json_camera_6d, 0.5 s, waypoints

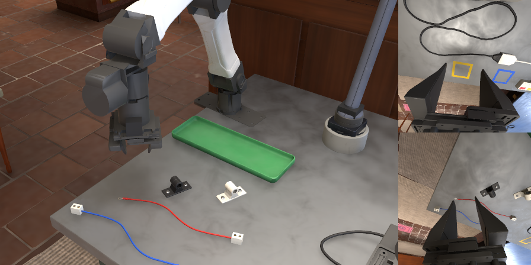R -125 31 909, -1 86 52, 99 -5 11, 43. L 304 201 606, 1 82 57, 79 34 -51, 75. Camera 1495, 0 -82 -57
{"right": {"position": [-0.125, 0.031, 0.909], "rotation": [-0.126, -0.516, 0.847, 0.992, -0.054, 0.114], "gripper": 0.043}, "left": {"position": [0.304, 0.201, 0.606], "rotation": [0.615, -0.457, 0.643, 0.789, 0.344, -0.509], "gripper": 0.075}}

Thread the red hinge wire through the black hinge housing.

{"right": {"position": [-0.118, 0.060, 0.899], "rotation": [-0.666, -0.395, 0.633, 0.746, -0.359, 0.560], "gripper": 0.032}, "left": {"position": [0.304, 0.201, 0.606], "rotation": [0.615, -0.457, 0.643, 0.789, 0.344, -0.509], "gripper": 0.075}}
